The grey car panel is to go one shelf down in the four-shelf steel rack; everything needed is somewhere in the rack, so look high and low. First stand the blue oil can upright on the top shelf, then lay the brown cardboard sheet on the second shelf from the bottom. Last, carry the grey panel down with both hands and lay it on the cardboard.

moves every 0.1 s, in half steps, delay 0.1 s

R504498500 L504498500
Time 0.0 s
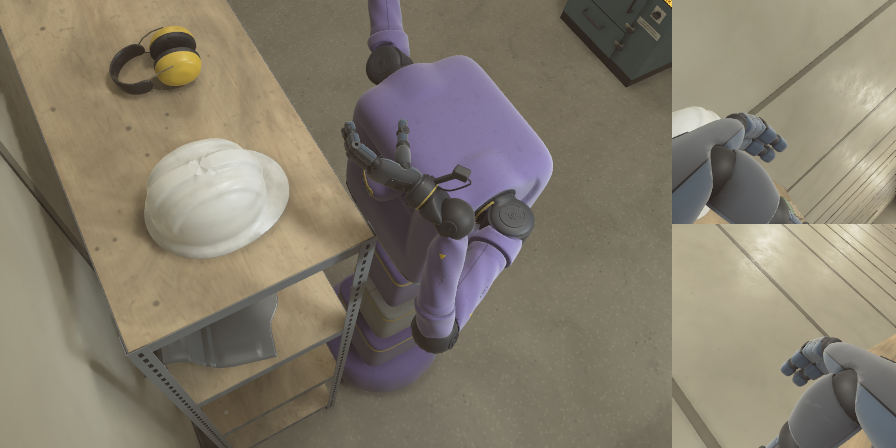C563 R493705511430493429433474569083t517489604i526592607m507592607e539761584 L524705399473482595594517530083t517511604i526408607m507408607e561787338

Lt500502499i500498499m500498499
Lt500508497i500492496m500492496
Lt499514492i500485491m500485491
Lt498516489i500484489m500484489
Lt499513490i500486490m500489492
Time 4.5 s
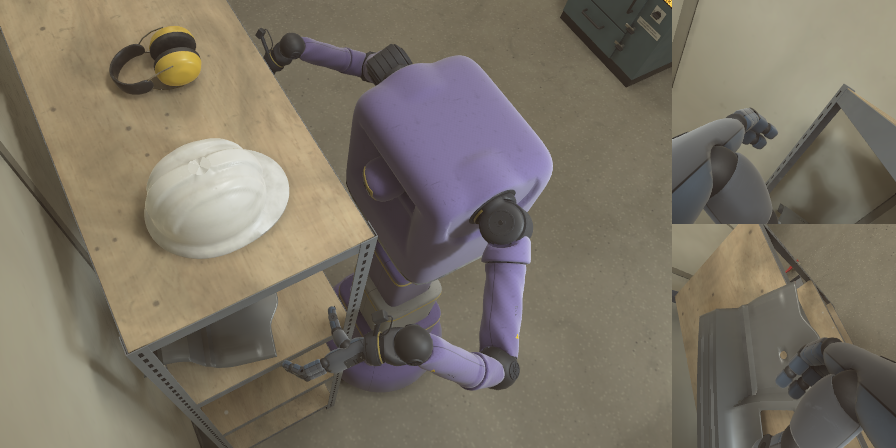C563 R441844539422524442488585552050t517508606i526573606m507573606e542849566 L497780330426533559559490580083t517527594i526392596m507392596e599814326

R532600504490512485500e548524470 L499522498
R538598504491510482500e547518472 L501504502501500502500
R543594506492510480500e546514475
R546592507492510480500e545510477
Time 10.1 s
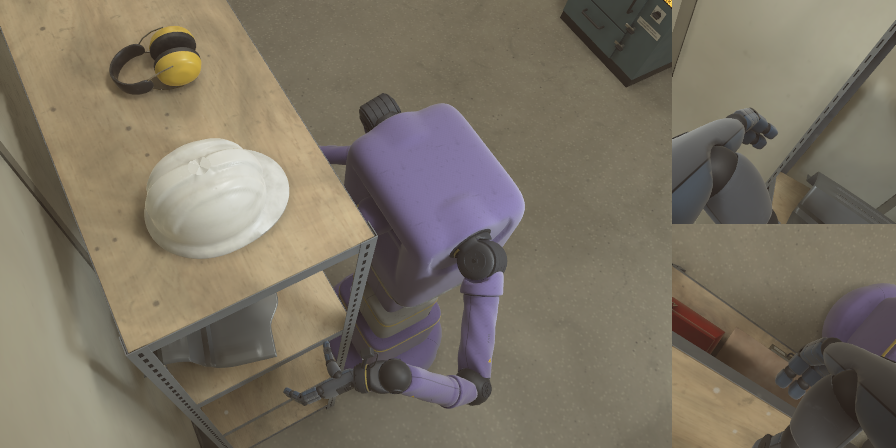C563 R467995540419545461545589509050t517508606i526573606m507573606e551915532 L496835329426532560560491579083t517527594i526392596m507392596e599869328

R501542502e497542497 L503542503e497544499
R501540502e497542497 L502540504e497544499
R501538502e498542496 L501538502e497542499
R503538501e500542496 L503536501e497542497
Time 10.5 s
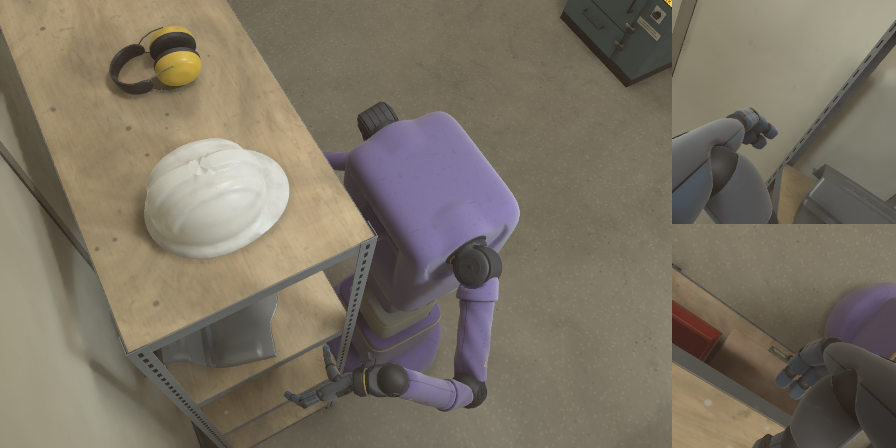C563 R467999540419544461545589509050t517508606i526573606m507573606e551924532 L497844329426532560560491579083t517527594i526392596m507392596e599879328

R503540501e498542494 L503538501e497542499
R503538501e498540496 L503538501e497542499
R500538500e498540496 L503536501e497542497
R501538502e498542496 L501538502e497542497
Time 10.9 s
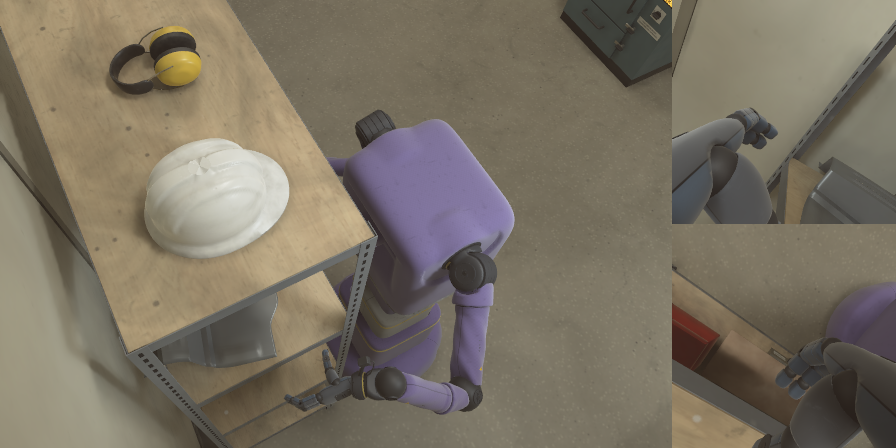C563 R467999540419544461545589509050t517508606i526573606m507573606e551933531 L497852329426532560560491579083t517527594i526392596m507392596e599888327

R501540502e498542494 L501540502e497542497
R501540502e496542495 L501540502e497544497
R501538502e498542494 L503538503e497544497
R502540499e498542494 L503538503e497544497
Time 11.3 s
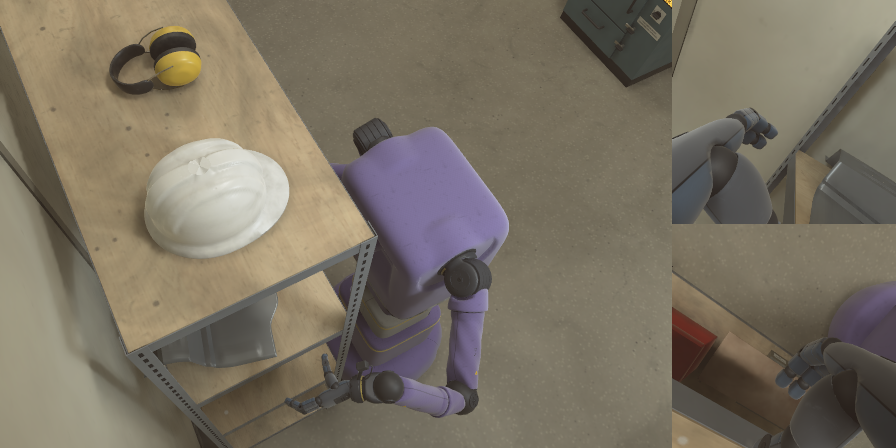C563 R467999541419545461545589509050t517508606i526573606m507573606e551942530 L496862329426532560560491579083t517527594i526392596m507392596e599897327

R502542499e496542495 L503540501e498544496
R502540499e496542495 L503540501e497542497
R501536502e498540494 L501536502e497542497
R501536502e498540494 L501536502e496540495
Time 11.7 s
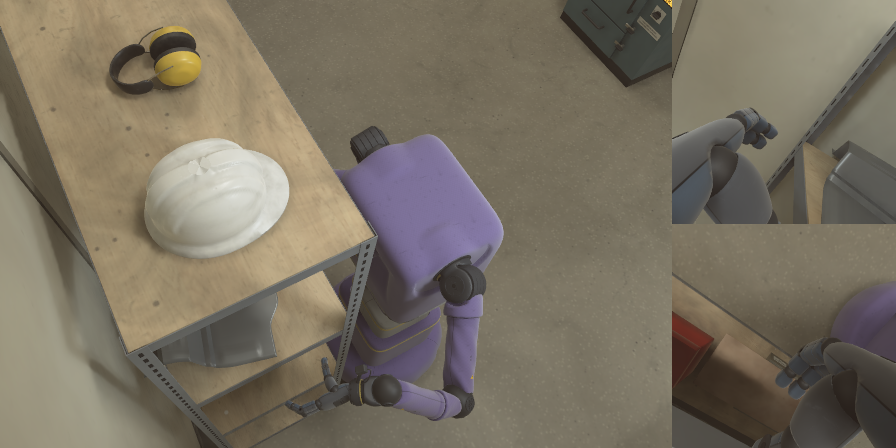C563 R467999540419544461545589509050t517508606i526573606m507573606e550951529 L496870329426532560560491579083t517527594i526392596m507392596e598907326

R501538502e498542494 L503536501e496542495
R500538500e497544493 L503536503e496544495
R500534500e500542494 L503534501e495542493
R501528502e502540495 L503528501e493538494
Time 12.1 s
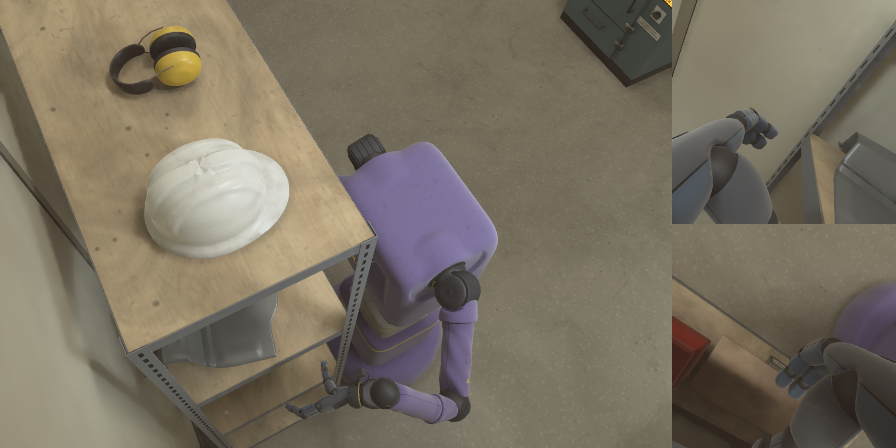C563 R467999540419544461545589509050t517508606i526573606m507573606e550960527 L496879329426532560560491579083t517527594i526392596m507392596e598916325

R503522501e501532493 L503520503e494530496
R503516501e497522493 L503512503e497520497
R500510500e496512495 L503506503e497510499
Re497506497 L503502503
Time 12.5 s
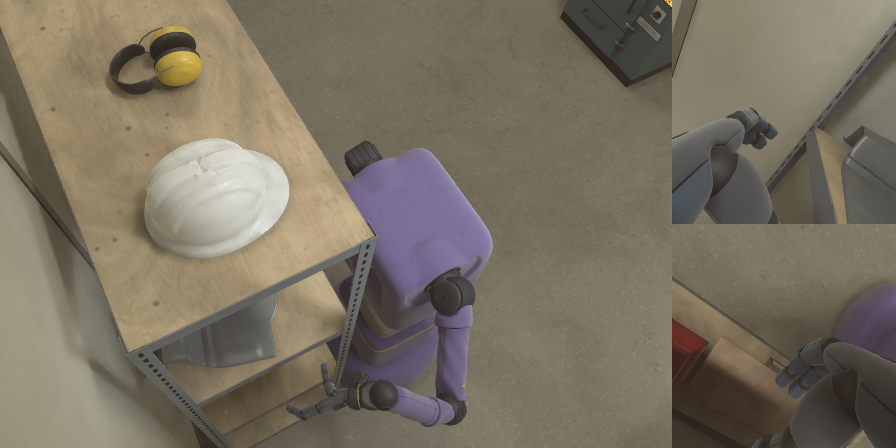C563 R467999540419544461545589509050t517508606i526573606m507573606e551967526 L497884329426532560560491579083t517527594i526392596m507392596e597922324

hold
hold
hold
hold
R501504502 L500504500
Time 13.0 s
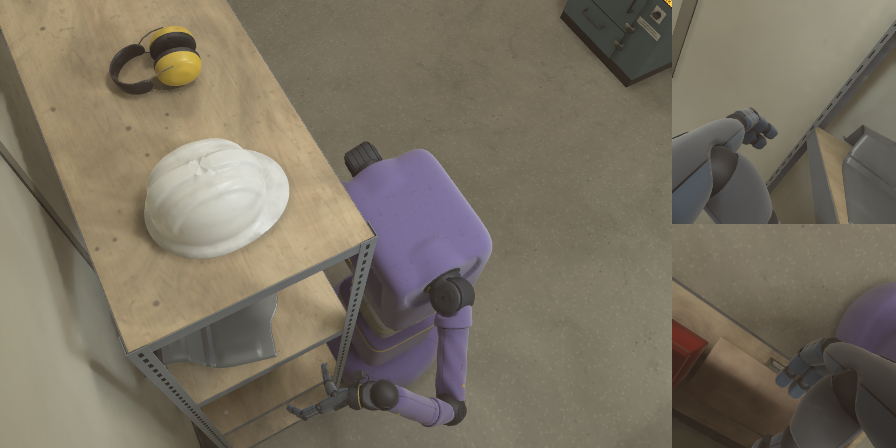C563 R467999540419544461545589509050t517508606i526573606m507573606e550967525 L497884330426532560560491579083t517527594i526392596m507392596e597922324

R501514502e495514493 L500514500e496518500
R503524501e495528489 L500524500e495530498
R503532501e498536490 L500534500e494538496
R501538502500500500500e494540491 L501538502e498542494
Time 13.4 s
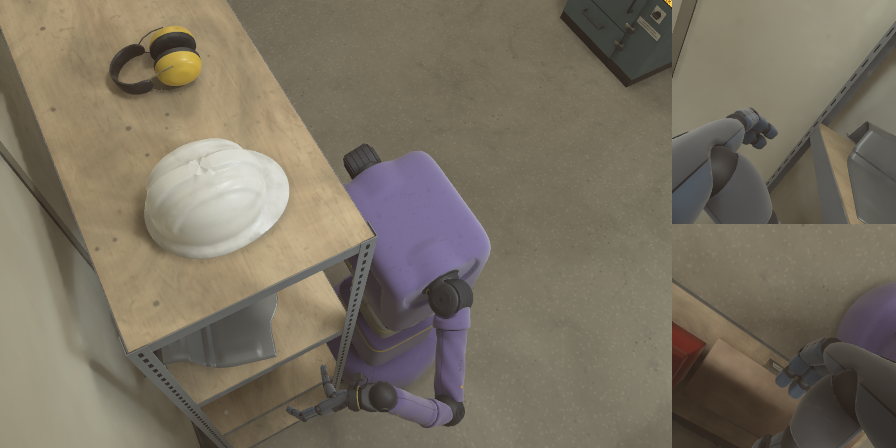C563 R467999540419545461545589509050t517508606i526573606m507573606e550970524 L496889329426532560560491579083t517527594i526392596m507392596e597926324

R501546502e490544491 L502548504e500548496
R503552501e488544492 L501552502e501550497
R503550501e491542493 L502548499e500548496
R502544499e493542494 L503542501500500500500e498544494
